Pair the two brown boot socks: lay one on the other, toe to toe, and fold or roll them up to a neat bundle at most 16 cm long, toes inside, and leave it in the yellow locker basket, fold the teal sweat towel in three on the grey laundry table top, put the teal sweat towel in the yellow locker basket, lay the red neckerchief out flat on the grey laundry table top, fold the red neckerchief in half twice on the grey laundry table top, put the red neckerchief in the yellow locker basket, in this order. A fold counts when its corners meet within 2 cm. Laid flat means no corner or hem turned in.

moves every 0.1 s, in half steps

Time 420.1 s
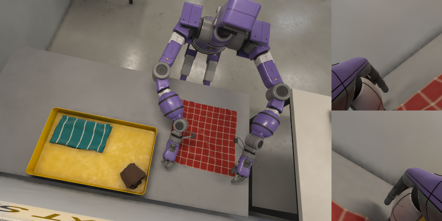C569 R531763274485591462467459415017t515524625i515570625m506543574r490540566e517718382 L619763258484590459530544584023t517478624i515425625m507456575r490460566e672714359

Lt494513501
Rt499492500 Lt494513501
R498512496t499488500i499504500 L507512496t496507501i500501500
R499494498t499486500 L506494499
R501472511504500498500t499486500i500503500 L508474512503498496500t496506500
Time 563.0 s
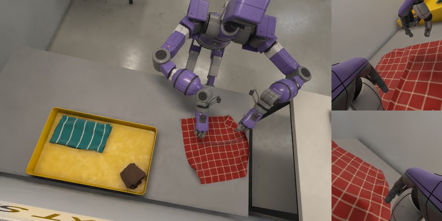C569 R573748314500599483499483401024t515520624i515574625m506543574r490540566e517711397 L625747321489599486560517578025t515481625i515426625m507456574r490460566e708713387

R547588526498498501500 L445576463486532512500
R529578517498498501500 L466570477491520509500
R510558506 L487556491496508504500e493520499
R501542502 L497540499
R500526500 L500524500
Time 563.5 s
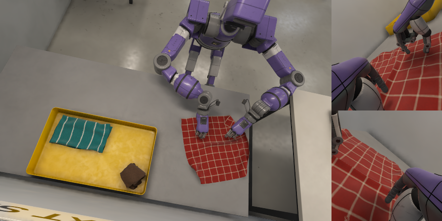C569 R578765317500598482500482402024t515520624i515574625m506543574r490540566e519720397 L619762317483597483569524569025t515481625i515426625m507456574r490460566e704721385

R500512500 L502512499
L500504500
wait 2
Rt501498501
hold
L510504506
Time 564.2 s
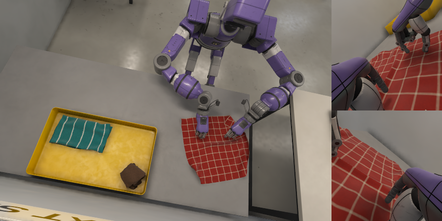C569 R578765317500598483500483402023t515520624i515574625m506543574r490540566e519721397 L619763317483597483569524569025t515481625i515426625m507456574r490460566e704722386

L523508520
L539508532
Rt501497501 L546504542
L550504546500500500500
L550502546
